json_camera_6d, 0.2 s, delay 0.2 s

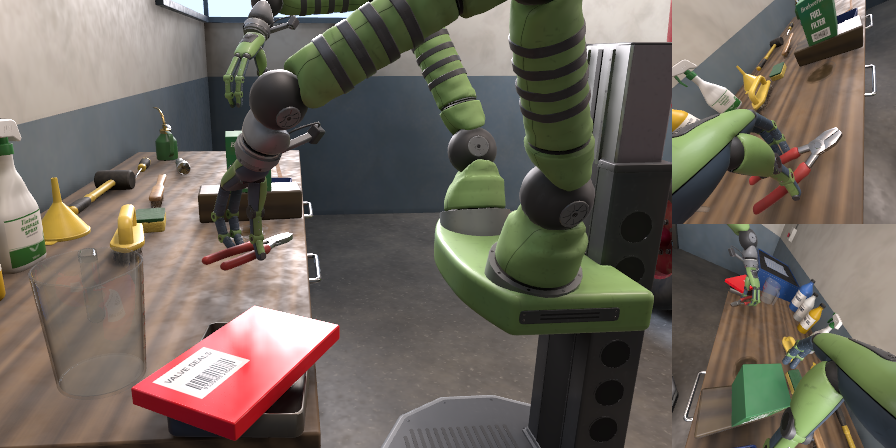R -197 -295 1316, 0 96 29, -40 26 -88, 118, tips 15 -27 141, 23 109 144, 6 110 144. L -133 36 870, 4 97 26, 72 15 -68, 46, tips 15 -17 147, 23 -78 144, 6 -79 144. Camera 374, 0 -96 -29
{"right": {"position": [-0.197, -0.295, 1.316], "rotation": [0.915, 0.116, -0.388, -0.404, 0.264, -0.876], "gripper": 0.118, "thumb": [0.015, -0.027, 0.141], "index": [0.023, 0.109, 0.144], "middle": [0.006, 0.110, 0.144]}, "left": {"position": [-0.133, 0.036, 0.870], "rotation": [0.693, -0.209, 0.690, 0.720, 0.153, -0.677], "gripper": 0.046, "thumb": [0.015, -0.017, 0.147], "index": [0.023, -0.078, 0.144], "middle": [0.006, -0.079, 0.144]}}

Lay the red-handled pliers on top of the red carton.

{"right": {"position": [-0.197, -0.295, 1.316], "rotation": [0.915, 0.116, -0.388, -0.405, 0.265, -0.875], "gripper": 0.118, "thumb": [0.015, -0.027, 0.141], "index": [0.023, 0.109, 0.144], "middle": [0.006, 0.110, 0.144]}, "left": {"position": [-0.120, 0.062, 0.754], "rotation": [0.627, -0.228, 0.745, 0.778, 0.136, -0.613], "gripper": 0.032, "thumb": [0.019, -0.048, 0.146], "index": [0.022, -0.057, 0.138], "middle": [0.006, -0.066, 0.140]}}
